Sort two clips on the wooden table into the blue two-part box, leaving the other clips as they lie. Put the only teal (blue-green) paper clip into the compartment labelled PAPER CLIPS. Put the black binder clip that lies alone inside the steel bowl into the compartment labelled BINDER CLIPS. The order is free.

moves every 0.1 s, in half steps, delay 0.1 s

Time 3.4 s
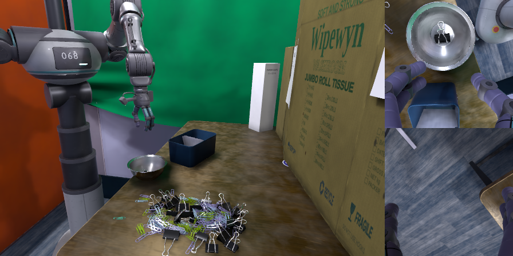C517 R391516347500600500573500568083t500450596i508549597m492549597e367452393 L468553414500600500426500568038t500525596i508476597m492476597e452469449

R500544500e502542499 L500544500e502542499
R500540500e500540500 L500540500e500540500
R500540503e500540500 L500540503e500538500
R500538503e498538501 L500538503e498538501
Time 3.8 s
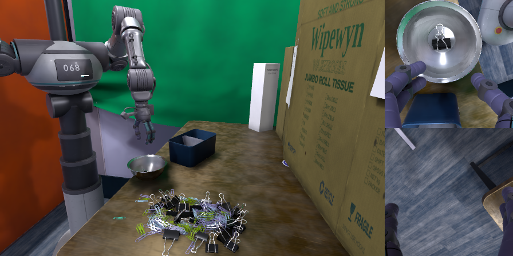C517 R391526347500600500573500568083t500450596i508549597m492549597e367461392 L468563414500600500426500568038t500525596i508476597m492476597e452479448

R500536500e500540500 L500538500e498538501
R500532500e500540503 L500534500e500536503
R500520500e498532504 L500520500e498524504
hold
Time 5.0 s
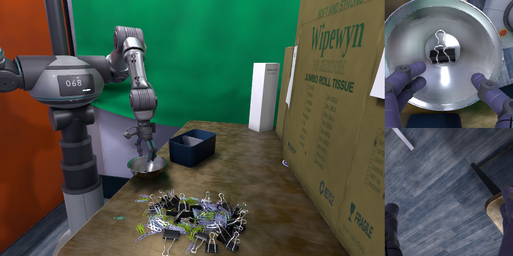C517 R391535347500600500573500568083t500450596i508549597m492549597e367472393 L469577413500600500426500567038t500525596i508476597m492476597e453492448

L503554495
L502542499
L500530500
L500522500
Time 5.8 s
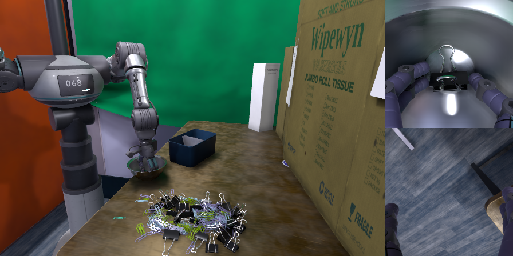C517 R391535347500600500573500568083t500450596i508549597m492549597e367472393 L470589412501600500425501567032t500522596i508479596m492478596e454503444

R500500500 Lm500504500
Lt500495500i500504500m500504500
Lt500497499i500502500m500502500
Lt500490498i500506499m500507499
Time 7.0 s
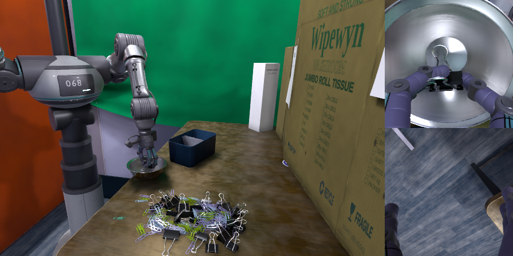C517 R391535347500600500573500568083t500450596i508549597m492549597e367472393 L470579412500600500425501567016t500515595i508494594m492479597e454497446

L500466500t500498499i500494502m500509498
L500484500t500498500i500494502m500508499
Lt500498500m500507499
Lt500495499i500499500m500510498
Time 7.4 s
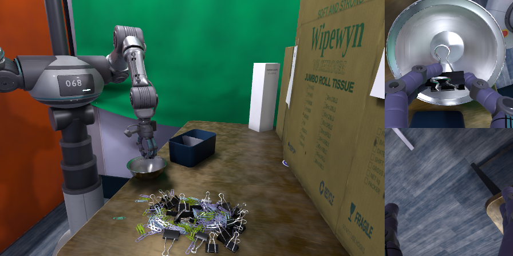C517 R391536347500600500573500568083t500450596i508549597m492549597e367472393 L470573412500600500425500567021t500517596i508488596m492480597e453491448

Lm500508498
L496498508
L495494522500502500500t500495499m500507499
L492490540500506500500i500499500
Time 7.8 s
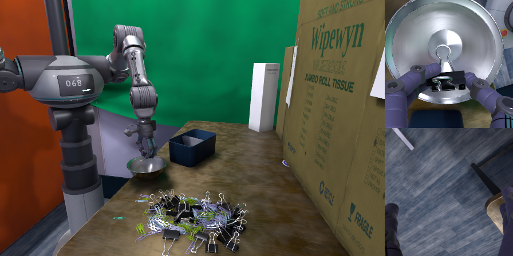C517 R391536347500600500573500568083t500450596i508549597m492549597e367472393 L469573413500600500426500567021t500517596i508488596m492481597e453491448

L487486560500508500500
L485484572500508500500t500496499m500507498
L483484576500508500500t500497499m500506498
L485486567501506502500i500499500
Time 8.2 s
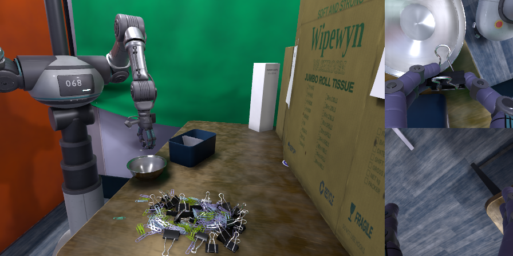C517 R391536347500600500573500568083t500450596i508549597m492549597e367472393 L467570427500600500429501571022t500517596i508487596m492481597e453482454

L490488547501504502500
L493492529t500493498i500502500m500509498
L497498513500502500500t500490497i500504499m500511497
Lt500489497i500505499m500512497
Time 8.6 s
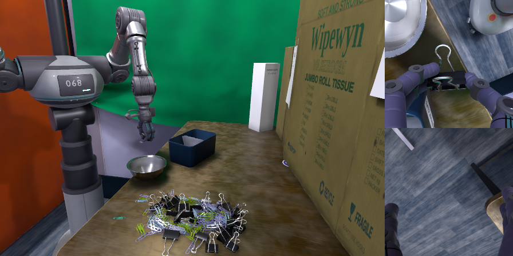C517 R391536347500600500573500568083t500450596i508549597m492549597e367472393 L464568436500600500432500573022t500517596i508487596m492481597e452476459

L500500500m500511497
Lt500492498i500501500m500510498
L513494503500496500500t500496499i500498501m500508499
L534488506500490500500t500498499i500496501m500507499
L559480511500484500500i500496501
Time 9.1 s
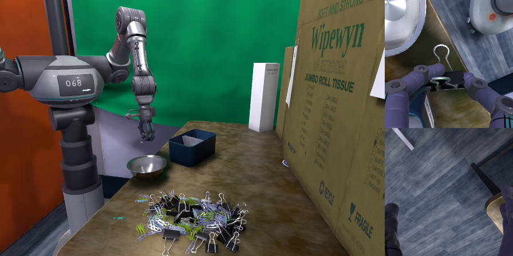C517 R391536347500600500573500568083t500450596i508549597m492549597e367472393 L466568436500600500431500572019t500516596i508491595m492480597e453476460

L582474515498478501500t500499500i500496501m500506499
L599476517498472501500m500505499
L606484519498470501500t500495499i500500499m500507498
L594506516498474501500t500494498i500502499m500508498
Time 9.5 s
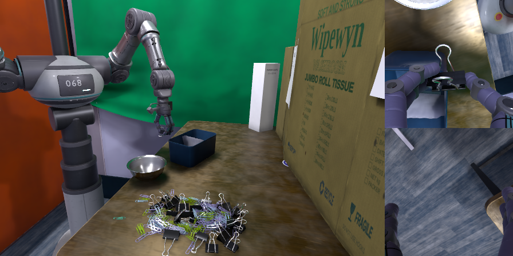C517 R391535347500600500573500568083t500450596i508549597m492549597e367472393 L483563439499600499420500560023t500518596i508487596m492481597e461477467

L567536512500482500500
L538558508500490500500t500494498
L515572503t500493498i500502500m500509498
L503576500t500492498
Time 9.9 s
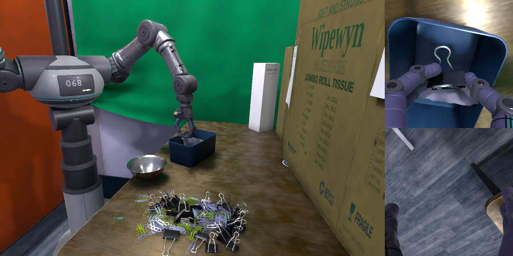C517 R391536347500600500573500568083t500450596i508549597m492549597e367472393 L498570442498600498412499548021t500517596i508488595m492481597e470486468

L500574500
L498562501t500493498
L497544500t500495499m500508498
L499526498t500497499i500498500m500507498
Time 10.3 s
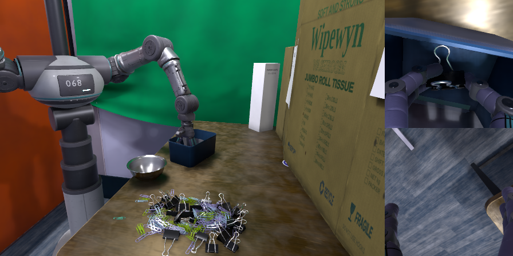C517 R391536347500600500573500568083t500450596i508549597m492549597e367472393 L498585442498600498412499548020t500517596i508489595m492481597e474498465

L500510500t500498500i500497501m500506499
Lm500505499
Lt500496499i500499500m500506499
Lt500493498i500501499m500508498
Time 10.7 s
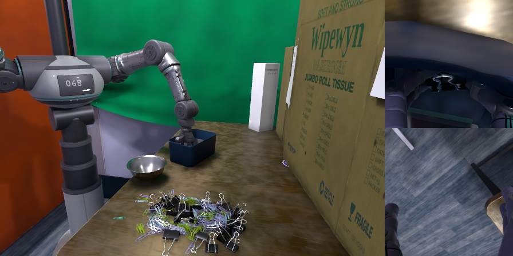C517 R391536347500600500573500568083t500450596i508549597m492549597e367472393 L498589442499600498412500548023t500518597i508487596m492481597e474501464

Lt500497499i500501500m500504499
Lt500501500m500501500
Li500499500m500499500
Lt500501500i500498500
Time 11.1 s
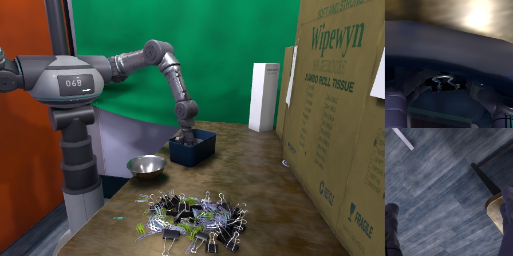C517 R391536347500600500573500568083t500450596i508549597m492549597e367472393 L498589442499600498412500548022t500518596i508488596m492481597e474501464

Lt500501500i500497500m500498500
Lt500502500m500498500
Lt500506500i500494500m500494500
Li500491501m500492500
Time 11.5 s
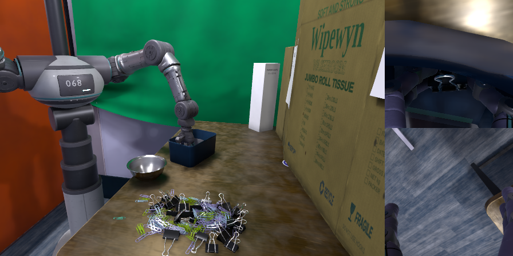C517 R391536347500600500573500568083t500450596i508549597m492549597e367472393 L498589442499600498412500548027t500520596i508485596m492479597e474501464

Lm500491500
Lm500493500
Li500497500m500495500
hold
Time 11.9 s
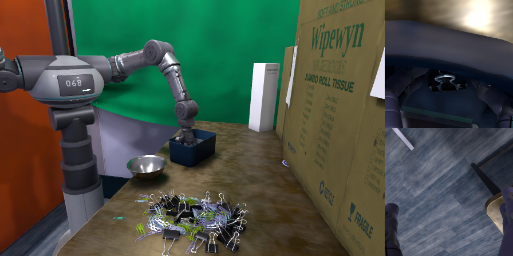C517 R391536347500600500573500568083t500450596i508549597m492549597e367472393 L498589442499600498412500548039t500525596i508477597m492471597e474501464

L500490500m500499500
L500470500
L498444501m500504500
L498420501m500505500
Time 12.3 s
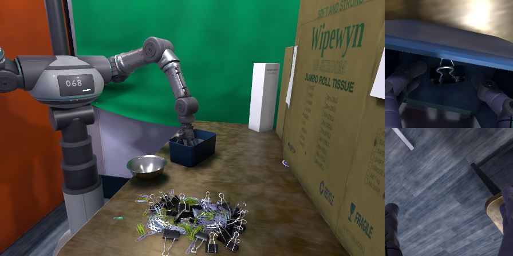C517 R391536347500600500573500568083t500450596i508549597m492549597e367472393 L498584442498600498412499548041t500525596i508476597m492470597e474498464

L500416500m500506500
L500430500
L498456501m500502500
L498480501
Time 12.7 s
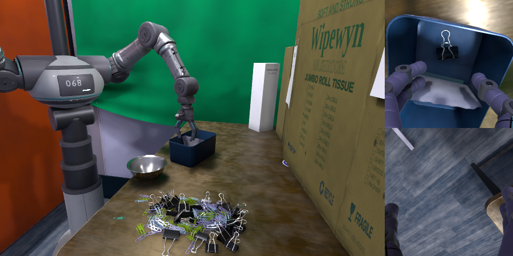C517 R391536347500600500573500568083t500450596i508549597m492549597e367472393 L498568442499600498412500548038t500525596i508476597m492475597e470486468

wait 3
Lt500501500i500498500m500499500
L500500500t500507502i500492502m500493502
Lt500515502i500484502m500484502
Lt500519500i500481500m500479500
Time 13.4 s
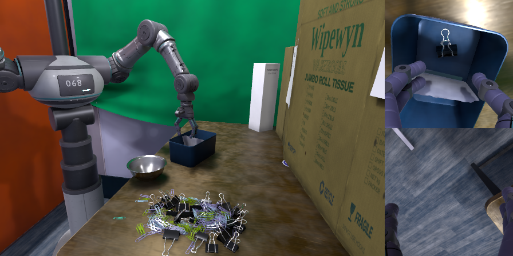C517 R391536347500600500573500568083t500450596i508549597m492549597e367472393 L498567442498600498412500548041t500527597i508474597m492474597e469485468

Lt500517498i500481498m500482498
Lt500512498m500488498
hold
hold
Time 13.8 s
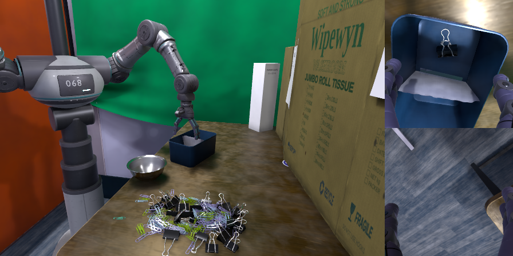C517 R391536347500600500573500568083t500450596i508549597m492549597e367472393 L498567442498600498412500548082t500547597i508453597m492453597e469485468

hold
L490500482496496501500t500499500i500501500m500501500
L479500463488494502500t500494502i500506502m500506502
L467502439483492504500t500499500i500502500m500501500
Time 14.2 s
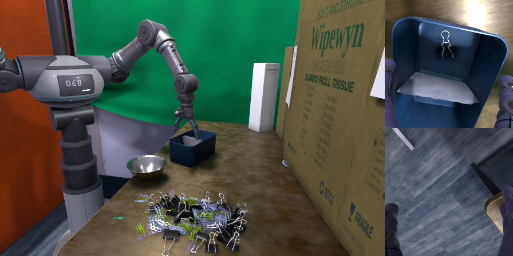C517 R391535347500600500573500568083t500450596i508549597m492549597e367472393 L497567440498600497412500547083t500549596i508451597m492451597e469485468

L459506422479488507500t500497501i500503501m500503501
L454512413478488508500t500491502i500507502m500507502
L451516413476488509500t500501500i500501500m500499500
L453516415476486509500t500495501i500505501m500504501
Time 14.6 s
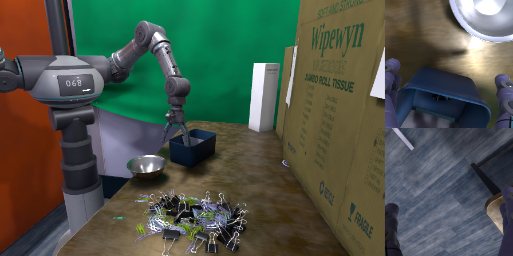C517 R391536347500600500573500568083t500450596i508549597m492549597e367472393 L489569424495598482408502540079t500545598i508455598m492455598e467487463

L454516413476488509500t500506497i500496498m500496498
L453516412476488509500
L451516413476488509500t500505498
L453516415478488511500
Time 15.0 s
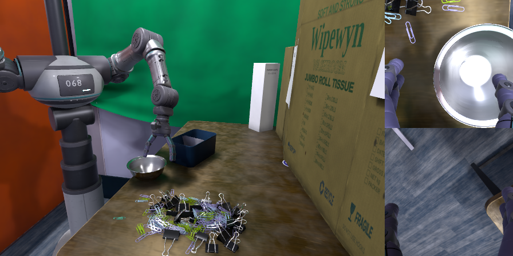C517 R391536347500600500573500568083t500450596i508549597m492549597e367472393 L478572404490593465405502530079t500546597i508456597m492455598e465494456

L454518413476488512500
L453518412476490512500i500499500
L453516412476490512500
L453516415477490513500
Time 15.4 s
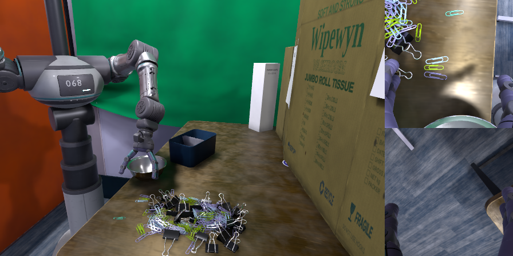C517 R391536347500600500573500568083t500450596i508549597m492549597e367472393 L468576385487584448402498522083t500548596i508453597m492453597e462505449

L457516419479490512500
L466512434482492510500
L475508454488494507500
L487504477
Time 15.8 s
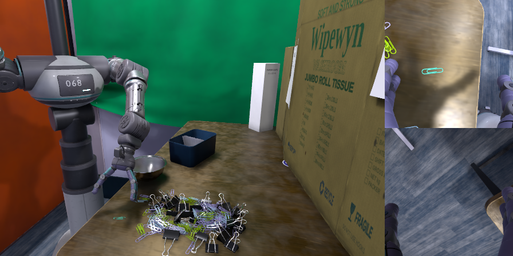C517 R391536347500600500573500568083t500450596i508549597m492549597e367472393 L459579368483574435402492516083t500548596i508453597m492453597e454520442

L496500493
hold
hold
L490510503
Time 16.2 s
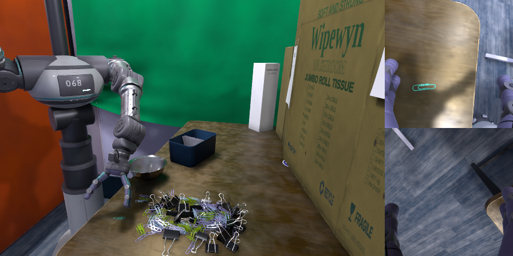C517 R391536347500600500573500568083t500450596i508549597m492549597e367472393 L457580364483572433402491515083t500548596i508453597m492453597e451524441

L475522505
L471532506
L475534505498500501500
L484528503
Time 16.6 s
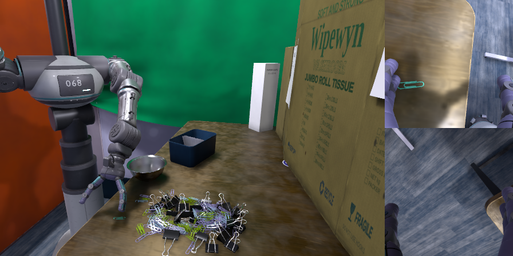C517 R391536347500600500573500568083t500450596i508549597m492549597e367472393 L453584365483572433402491515083t500548596i508453597m492453597e450525441

L496518501
L498508501
L498504504502500499500
L496504517507500499500m500501500
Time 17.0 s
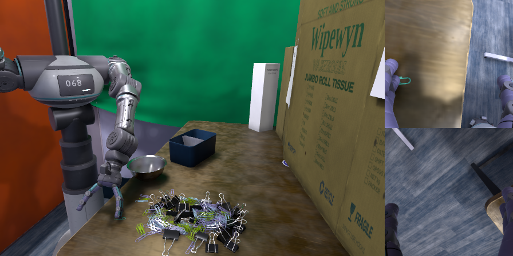C517 R391535347500600500573500568083t500450596i508549597m492549597e367472393 L451588365483572432402491515083t500548596i508453597m492452597e449528441

L493504532514500499500
L489502543519500498500
L488502551523500497500m500504502
L488502554523500497500m500505502
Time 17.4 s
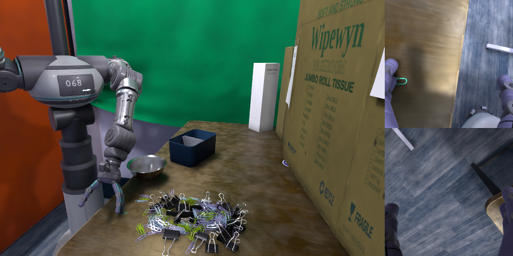C517 R391536347500600500573500568083t500450596i508549597m492549597e367472393 L449589371485578439401492514083t500548596i508453597m492450595e451521441

L488504554523500497500
L488504554523500497500m500506502
L488504554523498497500
L490502547520498496500m500507502
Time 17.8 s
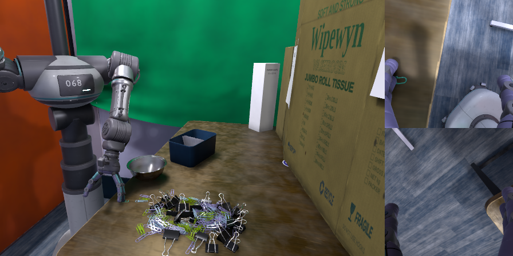C517 R391536347500600500573500568083t500450596i508549597m492549597e367472393 L447589383488587452401494513083t500548596i508453597m492450596e449510440

L492502540519500498500
L495502525m500507502
L498500510
L500484503m500506502
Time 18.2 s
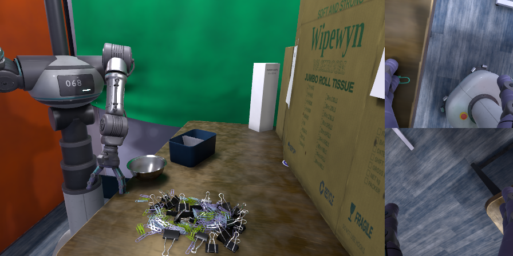C517 R391536347500600500573500568083t500450596i508549597m492549597e367472393 L445589391491592463401496512083t500548596i508453597m492452596e445505439

L498468501t500499500i500502500m500506501
L500464500502500499500t500495500i500506500m500504499
L502468499502504499500t500492497i500509497m500506495
L503482500502512496500t500489494i500510493m500507492
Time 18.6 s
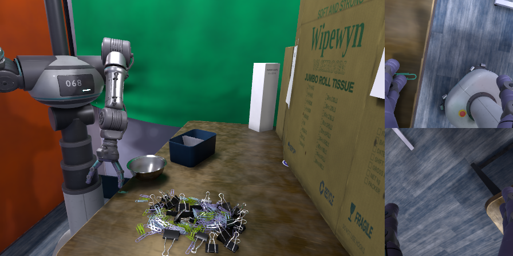C517 R391536347500600500573500568083t500450596i508549597m492549597e367472393 L445584391491593464401495512078t500547596i508455597m492459597e444500440

L504494499504518492500t500490491i500511490m500510490
L506500498504526489500t500491490i500510490m500509490
L507502496505532488500t500491492i500510493m500510494e506508501
L510500497507534486500t500490496i500510497m500510497e511510501
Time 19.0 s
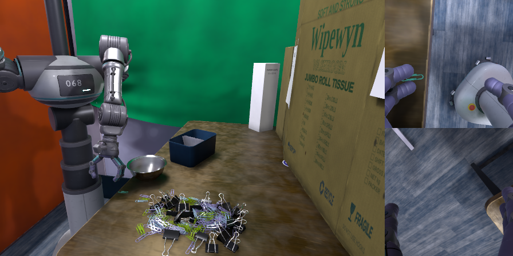C517 R391536347500600500573500568083t500450596i508549597m492549597e367472393 L446582391492594467403500526053t500534589i508469588m492470588e443499440

L510500497506534485500t500491498i500511499m500511499e511510501
L507502496505536488500t500491500i500511500m500511500e513512503
L507502496507536489500t500492500i500505500m500505500e513514503
L509502498507534489500t500495500i500506500m500505500e514516501
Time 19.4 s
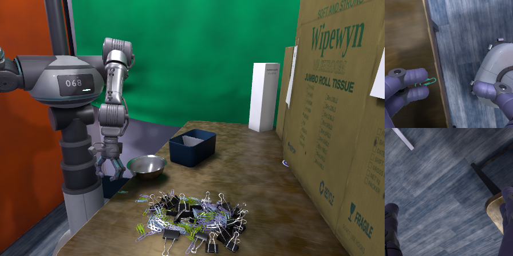C517 R391536347500600500573500568083t500450596i508549597m492549597e367472393 L448582390493596473414508550031t500523584i508481585m492481585e446502440

L509500498505534488500t500494500
L507500496507536489500t500503499i500503499m500503499
L507502496508536491500t500502500m500501500
L509502498508536491500t500500499i500501500
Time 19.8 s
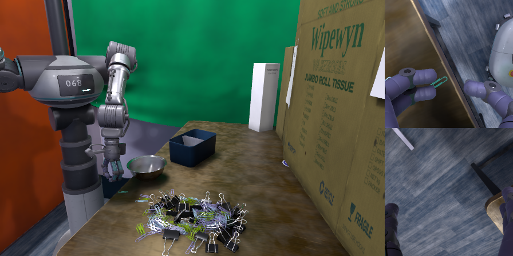C517 R391536347500600500573500568083t500450596i508549597m492549597e367472393 L450583389495598480431511572020t500517584i508486585m492486585e448505440

L507500496508536491500
L507502496506536492500t500494498i500504499m500504499
L509502498508536494500t500497500i500500499m500501500
L509502498508536494500i500501499m500501499
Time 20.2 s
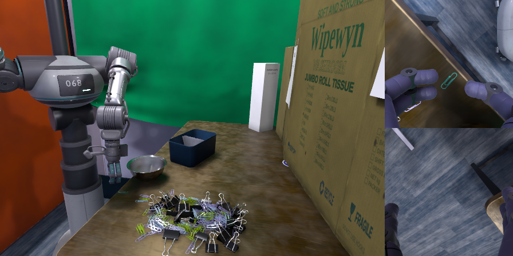C517 R391536347500600500573500568083t500450596i508549597m492549597e367472393 L452583389497599487454511588019t500517583i508487585m492487585e448509440

L507502496508536494500t500499501i500498500m500498500
L507500496509536495500i500499501
L507500496509534495500
L506502498507528496500
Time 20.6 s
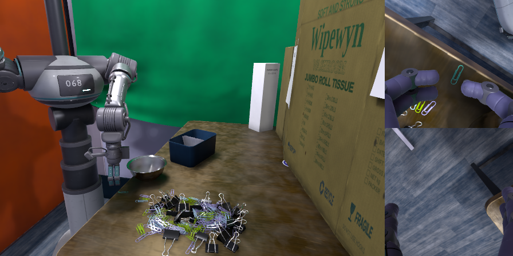C517 R391536347500600500573500568083t500450596i508549597m492549597e367472393 L454584388499600494481506598017t500515584i508487584m492487584e447514439

L504502499504520499500
L503500500502510499500
hold
hold
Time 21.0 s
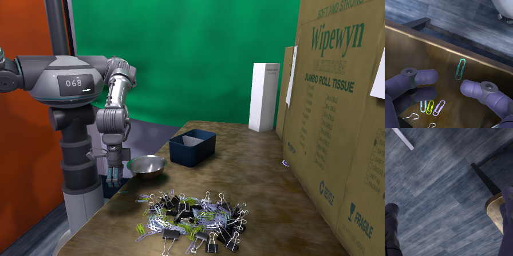C517 R391536347500600500573500568083t500450596i508549597m492549597e367472393 L455584388500600498496502600017t500515584i508487585m492486584e447517439

L502514506500506500500
L505530512500512500500
L507536515500510500500
L507536515500506500500
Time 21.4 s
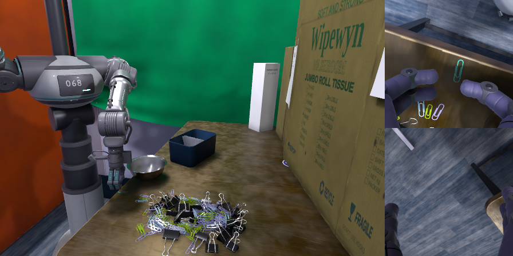C517 R391536347500600500573500568083t500450596i508549597m492549597e367472393 L455587389500600498501502600017t500515584i508487585m492486584e447519439

L506528511
L504518505
L501508502
hold
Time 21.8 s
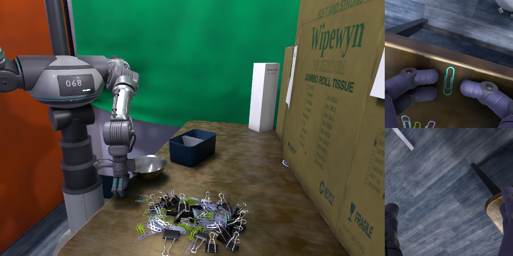C517 R391536347500600500573500568083t500450596i508549597m492549597e367472393 L457593391500600497504503600017t500514584i508487585m492486584e448522440

hold
Lt500499501i500501500m500501500
Lt500495501i500505500m500505500
hold
Li500505500
Lt500498500i500505500m500505500
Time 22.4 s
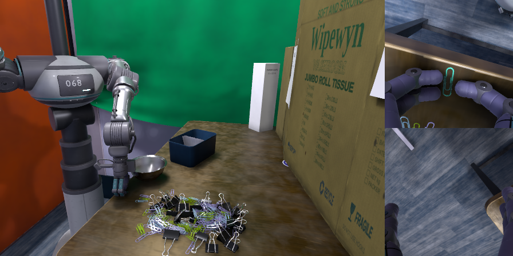C517 R391536347500600500573500568083t500450596i508549597m492549597e367472393 L457593391500600498504502600008t500510583i508491584m492490584e448523440

Lt500498501i500505501
Lt500498501m500505501
Lt500501501i500501501m500504501
Lt500502500i500499500m500503500
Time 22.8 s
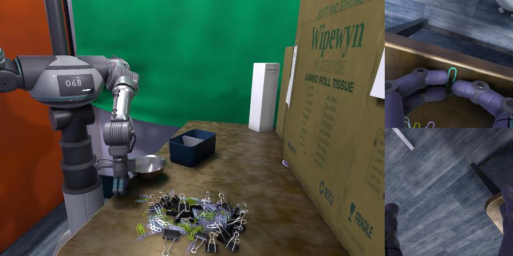C517 R391535347500600500573500568083t500450596i508549597m492549597e367472393 L457593391500600497504503600003t500508584i508494585m492494585e448522440

Lt500498499i500502499m500501499
hold
L498496501t500497499
L497488497
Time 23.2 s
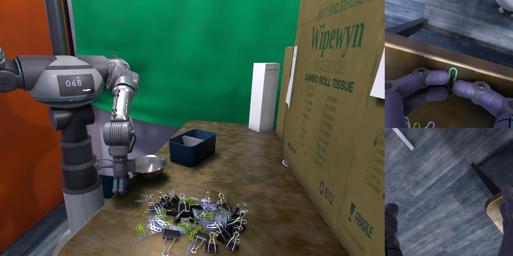C517 R391536347500600500573500568083t500450596i508549597m492549597e367472393 L457593391500600497504502600003t500509584i508494585m492494585e448522440

L495476494i500503499m500502499
L492468491m500502499
L491460486
L490458485t500499500
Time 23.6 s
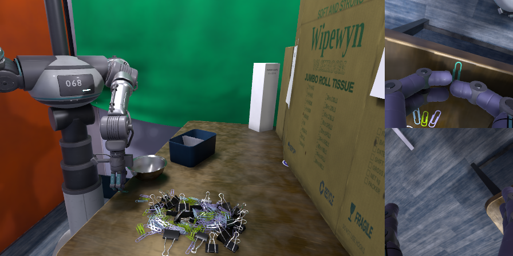C517 R391536347500600500573500568083t500450596i508549597m492549597e367472393 L455588390500600498504502600000t500507583i508497584m492496584e448519439

L492474491i500501500m500501500
L497490497t500499500
Lt500499500m500501500
L500500500t500499500i500501500
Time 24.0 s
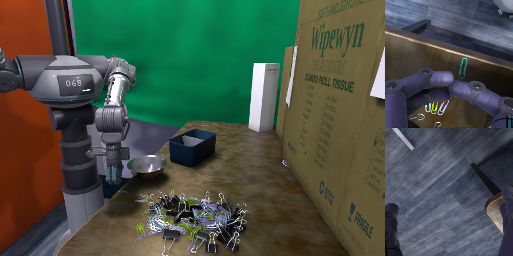C517 R391536347500600500573500568083t500450596i508549597m492549597e367472393 L454583388500600498504502600000t500505583i508498584m492497584e446517439

Lt500499500m500501500
hold
Lt500499500m500501500
Li500501500
hold
Lt500502500i500498500m500498500
Lt500506501i500492501m500493501
Lt500509502i500489501m500489501
Lt500508501i500490500
